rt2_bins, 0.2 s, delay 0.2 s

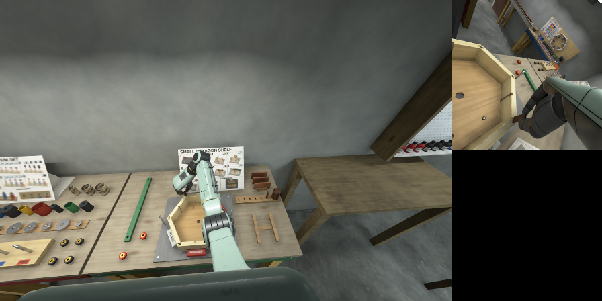R -169 590 141, -10 16 -98, -89 -45 1, 1, tips 20 41 148, 21 69 150, 8 54 76, -13 51 68. Base. Head 86 42. Camera 36 84 902, 5 74 -67, 100 -7 0

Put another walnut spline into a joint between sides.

0 128 128 121 128 128 128 255 127 121 130 127 135 131 128 128 128 128 128 128 128 128 128 128 128
